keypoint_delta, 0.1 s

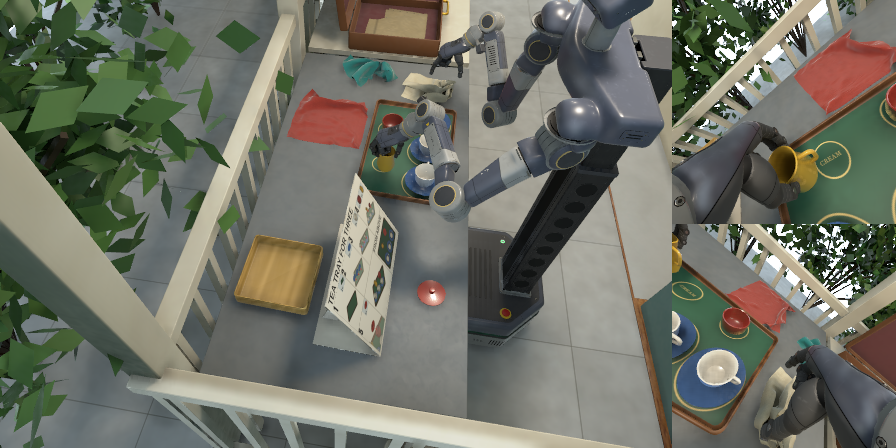R 406 1097 1448, 0 100 0, -98 0 18, 62, tips 15 -6 124, 15 99 125, 6 44 74, -10 40 66, -21 39 60. L 170 1151 1094, 0 100 -1, 98 -1 -20, 43, tips 15 -17 124, 24 -75 125, 6 -75 126, -10 -43 56, -22 -41 51. Base. Camera 1270, 0 82 57, 100 0 0

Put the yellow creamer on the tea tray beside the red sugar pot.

R500500500496500501504500499i500499500m500500499r500500499l499500499 L500506530485500505514500497t500482497i499508499m500510498r500501500l501501501 B500500500
